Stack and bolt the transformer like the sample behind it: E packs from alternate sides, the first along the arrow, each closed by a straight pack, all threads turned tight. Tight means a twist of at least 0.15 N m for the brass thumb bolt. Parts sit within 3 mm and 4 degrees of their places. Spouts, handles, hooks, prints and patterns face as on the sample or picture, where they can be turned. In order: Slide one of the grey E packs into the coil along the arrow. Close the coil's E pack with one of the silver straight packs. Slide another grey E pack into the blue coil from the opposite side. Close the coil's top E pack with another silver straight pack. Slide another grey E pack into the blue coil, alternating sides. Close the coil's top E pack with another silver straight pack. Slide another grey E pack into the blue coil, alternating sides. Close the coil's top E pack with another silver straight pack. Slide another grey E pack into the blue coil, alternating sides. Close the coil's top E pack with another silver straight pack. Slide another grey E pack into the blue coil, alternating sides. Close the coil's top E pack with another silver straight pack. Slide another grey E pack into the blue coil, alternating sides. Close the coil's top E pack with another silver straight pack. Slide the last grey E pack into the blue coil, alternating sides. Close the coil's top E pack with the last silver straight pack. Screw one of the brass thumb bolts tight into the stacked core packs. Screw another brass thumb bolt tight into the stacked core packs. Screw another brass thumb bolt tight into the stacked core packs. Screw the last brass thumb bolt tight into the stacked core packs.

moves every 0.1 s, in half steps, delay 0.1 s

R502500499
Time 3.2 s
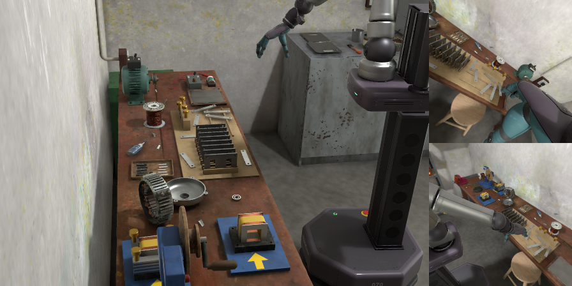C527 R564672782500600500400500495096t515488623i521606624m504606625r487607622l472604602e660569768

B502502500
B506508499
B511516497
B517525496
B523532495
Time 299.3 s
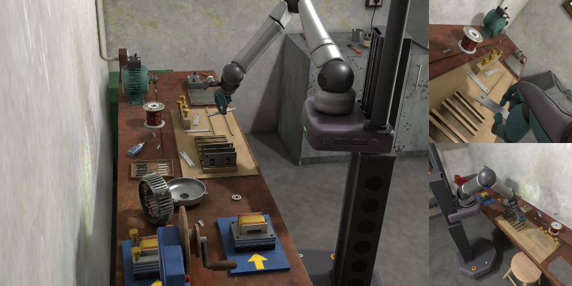C527 R510715723507600504468499595007t518531607i518561609m506545563r490543556l478542551e575601724

R536500349496506502500e443502471
R536500349496506502500e432508467
R535500352496506500500e423512463
R535500352496506500500e416518455
R535500352496506502500e407524446
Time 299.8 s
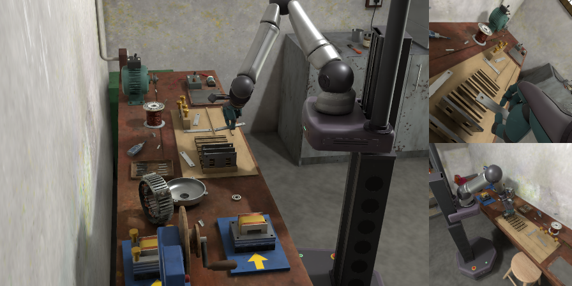C527 R518715690505600501473500596007t518531607i518561609m506545563r490543556l478542551e562601717

R535500352496506502500e402530435
R535500352496506502500e401534424
R535500352496506502500e403538413
R535500352496506502500
R535500352496506500500
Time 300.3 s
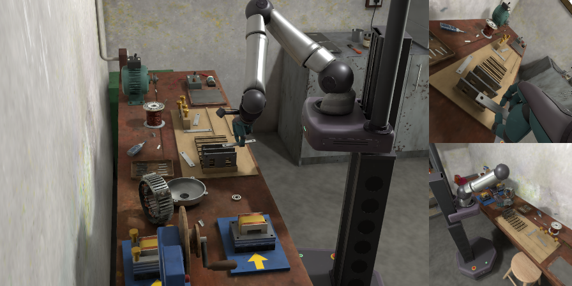C527 R526715657503600499477502597007t518531607i518561609m506545563r490543556l478542551e540607702

R536500354496506500500
R536498354496506502500e432542375
R536498354496506502500
R536498354496506502500
R534500354
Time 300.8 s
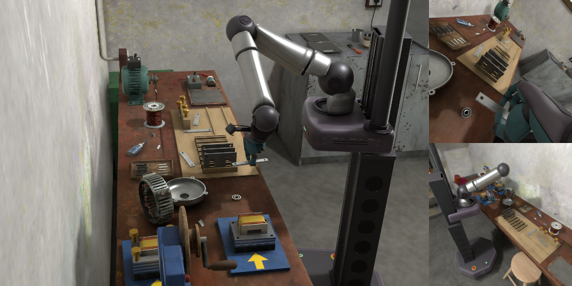C527 R534715623502600497482504598007t518531607i518561609m506545563r490543556l478542551e524616674

R537500355496504502500e482536365
R535500356496506502500e492540367
R536500358e502538371
R534506363498504501500e510542374
R529524386498502501500e515544390
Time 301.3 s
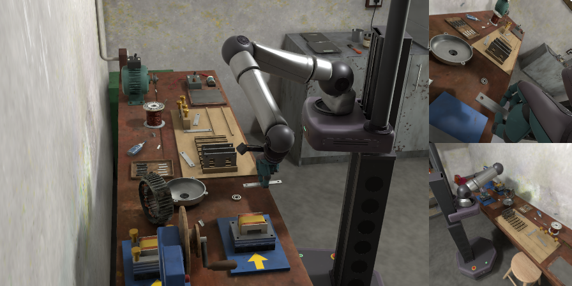C527 R541715591501600495486505599007t518531607i518561609m506545563r490543556l478542551e520624643

R522544413498502501500
R513550452498502501500
R508542479
R503524497
hold
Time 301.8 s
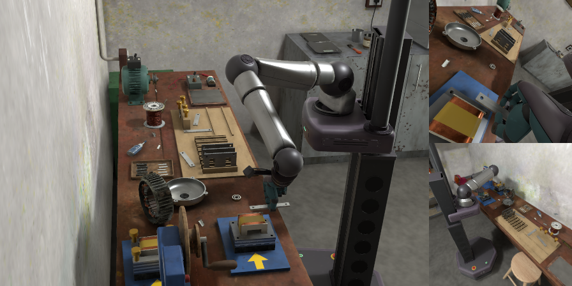C527 R545724576501600495487505599007t518531607i518561609m506545563r490543556l478542551e523633625

R501500502498500501500
hold
hold
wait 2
R503498505
hold
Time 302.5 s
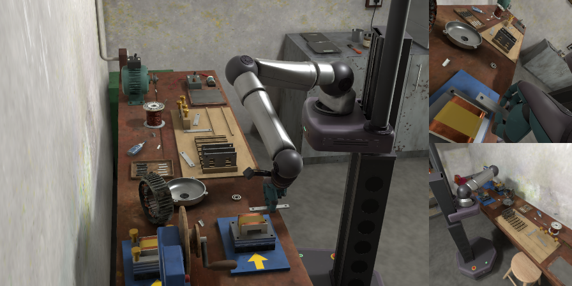C527 R545725576500600494487506599007t518531607i518561609m506545563r490543556l478542551e523634625

hold
hold
hold
R494518501488498499500
R487538500479496498500
R483550501479496498500
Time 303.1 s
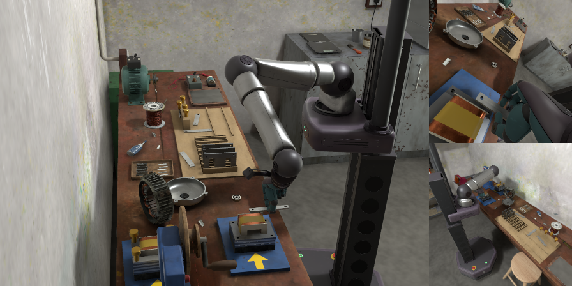C527 R544727576501600491487509599007t518531607i518561609m506545563r490543556l478542551e522634626

R489546501484496499500t499509495i502490494
R496530500t500503498i501496498
Rt500499500i500501500
R500502500t500496501i499503500
Rt500494501i499506500
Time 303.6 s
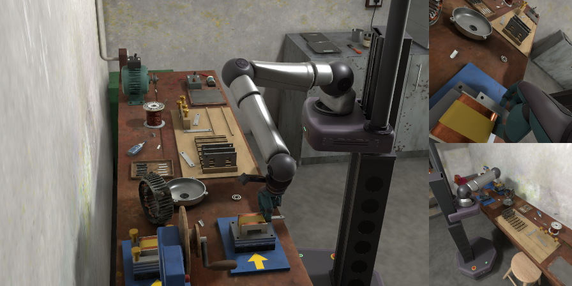C527 R542734575502598482485518597008t518530607i518561609m506545563r490543556l478542551e520638630

Rt499496499i499507499m500499505r500498504l500499504
Ri500504499m500500506r500499504l500499503
Ri500501499m500500506r500499504l501498506
Rm500500506r500500504l500499503
Rm500499505r500500502l500500503
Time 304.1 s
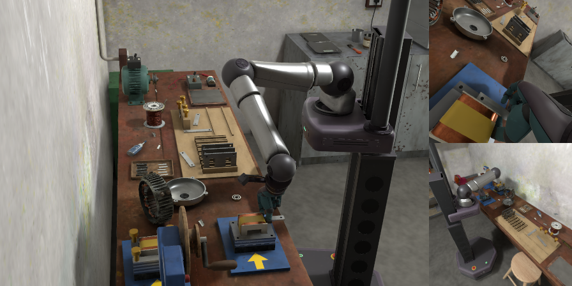C527 R542735575502598482485518597016t517526606i517568608m506544570r490542561l478540556e520638630

Rr500500502l500500502
Rt500501500r500500502
Rl501500501
Rr500499501l501500501
Rt501505500i501495500r500498502
R503494501507500501500
R509490500516502501500t500504500i500495500
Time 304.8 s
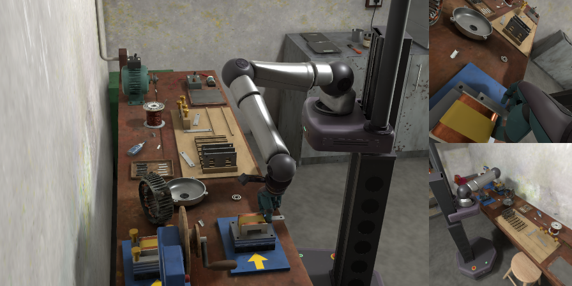C527 R542735575502598482485518597013t517527606i517567608m506543574r490541565l479539559e520638630

R537490503526504504500i500495500
R567492507530506504500i501495500
R591494511528504503500t500502500i501495500e529520429
R594498512521504502500t500503500i500496500e523524445
R571502511512502501500t500504500
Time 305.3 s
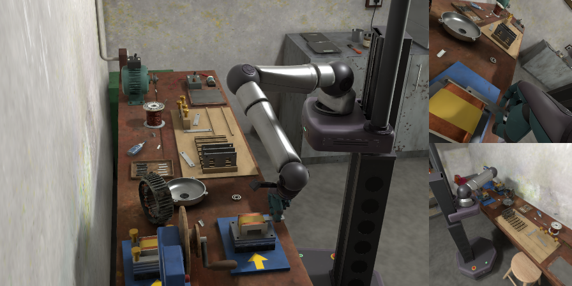C527 R551733576500600499488501599004t517532606i519559608m506543574r490540566l479539559e524640619

R546510510i500499500
R522516505t500503500
R508520503t500500499i500498499
R496516502t501503497i501494497m500500498r500501498l500500499
R491510500t500500499i500498499m500501500r501500500l500499500
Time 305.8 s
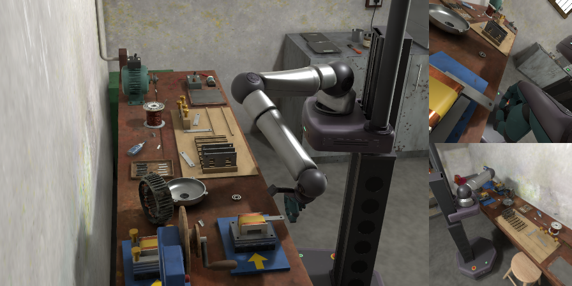C527 R561736578499600505488495599000t517536606i519556608m506543574r490540566l479539559e527643613

R487504500t501505498i501496498m500500498r500500498l500500499
R486500498t500500502i500503502m500500502r500500501l501500501
R479498497
R472498495
R465498496
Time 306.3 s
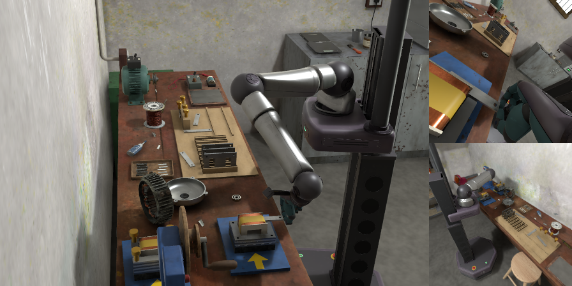C527 R558737578499600505488495599000t518538606i519555608m506543574r490540566l479539559e526644614

R465498496
R465498496
R465498496
R472498497
R481498498
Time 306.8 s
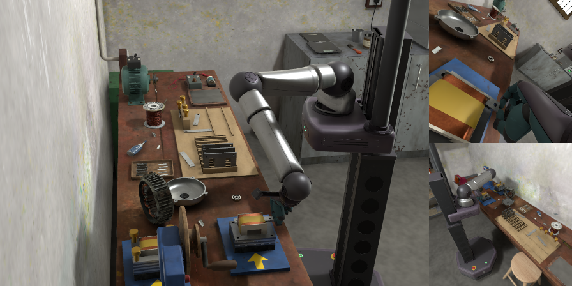C527 R550737576500600505489495599000t518538606i519556608m506543575r490540566l479539560e526643616

R491498500
hold
hold
hold
R508492503500496500500
R511486506500488500500
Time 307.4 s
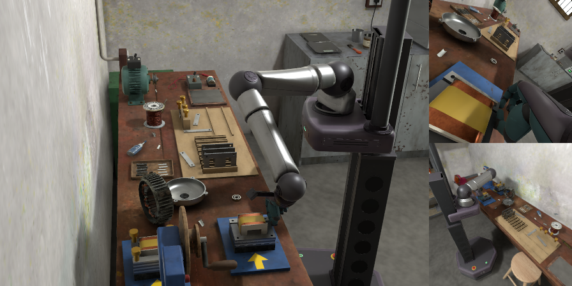C527 R547737576499600505489495599000t518538606i519556608m506543575r490540566l479539560e525643616

R507484519500462500500
R497486532500436500500
R488488541500416500500e498458519
R483490539501410502500e496458524
R477494531501410502500
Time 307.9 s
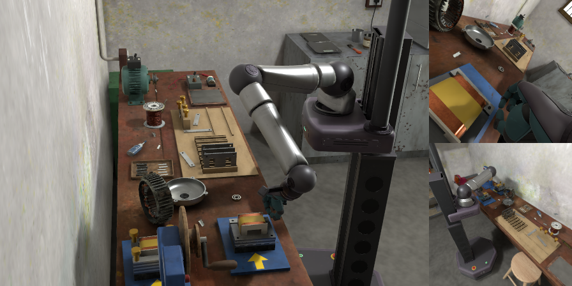C527 R547734580498600504456496590000t518538606i519556608m506543575r490540566l479539560e525637618

R472498520500410500500
R467500511500410500500i499500500
R465502505500408500500
R462504500501408502500
R459504497501410502500e493460552
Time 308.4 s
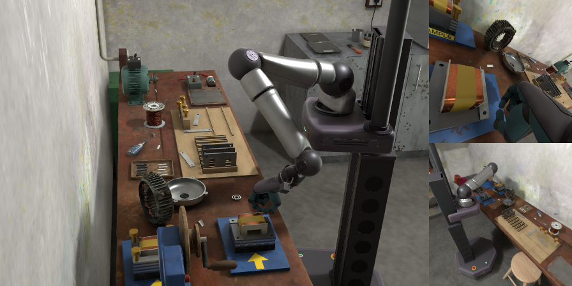C527 R540734584496600502408496540000t518538606i519556608m506543575r490540566l479539560e524627625

R455506492500424500500
R453508489500440500500
R460510485498464501500
R475508483
R489504481498496501500
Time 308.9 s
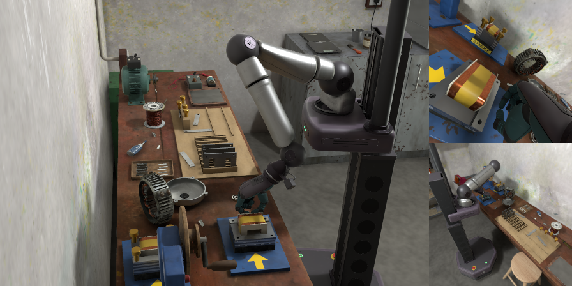C527 R530736582496600500401496486000t518538606i519556608m507543575r490540566l479539560e523620635

R499502478
R503500483
R503498488
hold
R502496499
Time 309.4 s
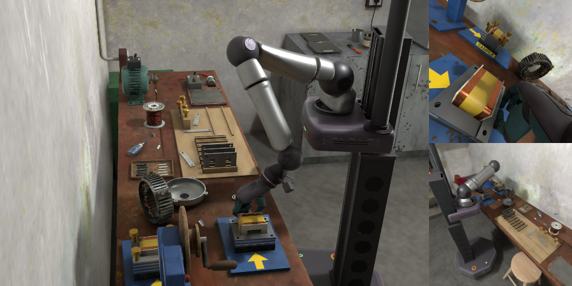C527 R529737577495600500401495485000t518538606i519556608m507543575r490540566l479539560e523621633

R502486508
R500470515
R500446515
R502426510e519438536
R502410504e527428540
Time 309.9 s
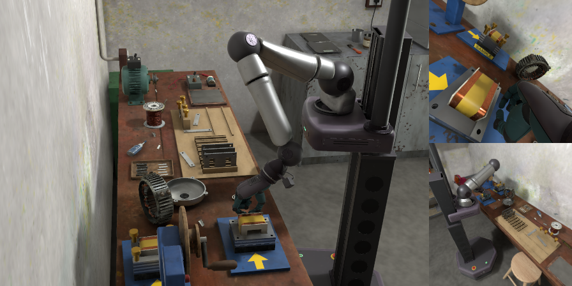C527 R529732579495600499401495485000t518538607i519556608m507543575r490540566l479539560e524617635

R503406501e532426540
R501432502
hold
hold
R503498501
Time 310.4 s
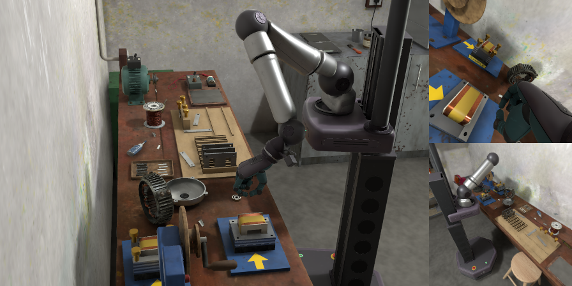C527 R529716579495600499401495485000t518538607i519556608m507543575r490540566l479539560e530604642

hold
Ri500501500
Rt499494506i499509504m499501504r500500501
Rt499472516i497527509m498512523r499500513l500499506
Rt499445511i498553506m497546539r497524541l499506528
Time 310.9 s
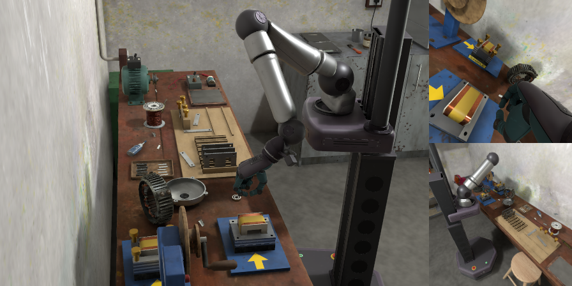C527 R529716579495600499401495485000t518536608i518558609m506544576r490540566l479539560e530604642

Rt497439496i500559496m497577529r497566544l494539544
Rt497455484i503537492m498572507r498586521l489578523
Rt497478486i505521490m501543493r500559500l491577493
Rt500493493
Rm501504498r500511494
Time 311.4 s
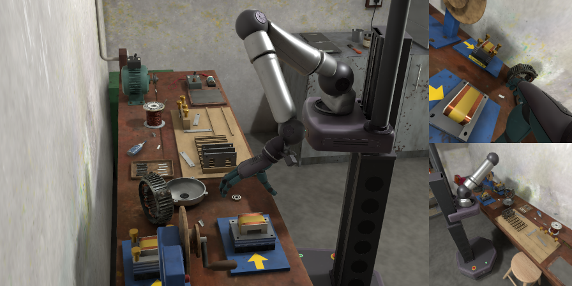C527 R529716579495600499401495485096t514466609i519624610m503626610r487620610l469610597e530604642

R500498504500498500500t501499499r500508495l500504495
R494498516501494497500
R486498531500488496500l500501499
R468498561501478493500l501500501
R455496589500466491500l501500500
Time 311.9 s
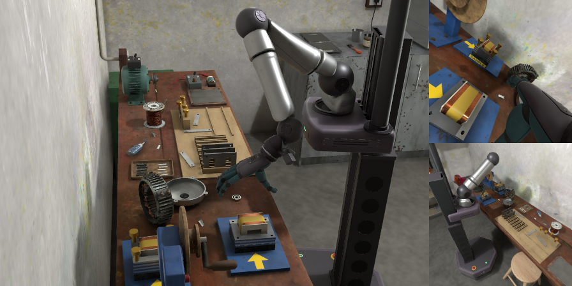C527 R528716581497600500402497481096t515464607i521630607m504630608r487631604l469625583e530602646

R443496612500454491500
R439494625500446491500l500501499e552458652
R437494630499442494500e561466643
R438494630499440498500e564476629
R440494629497440503500e560494620
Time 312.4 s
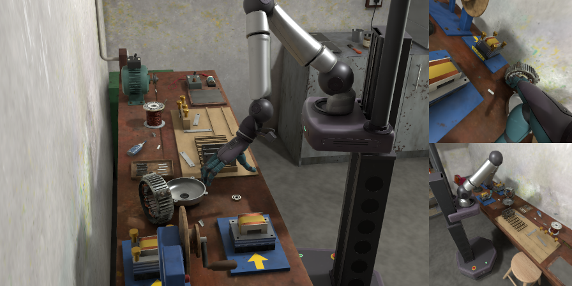C527 R515716604503600501414503449096t515464607i521630607m504630608r487631604l469625584e538594675

R441496626494440507500
R442496628491440509500
R442496628487438510500
R441496630483436510500
R439496631478434510500e522576596
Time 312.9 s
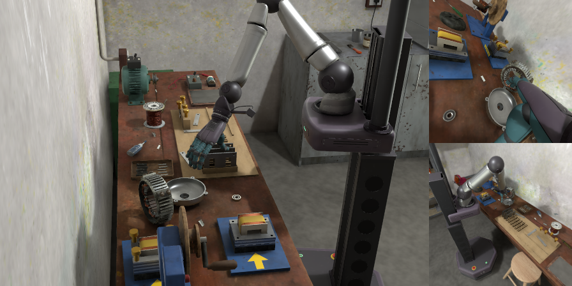C527 R500715632498600496447496415096t515464607i521630607m504630608r487631604l469625583e550596702

R437498632477434508500e502584572
R438498630478436506500e484590551
R441510626481440502500e465602534
R445526615485446500500e451604514
R460552585491458500500e445604499
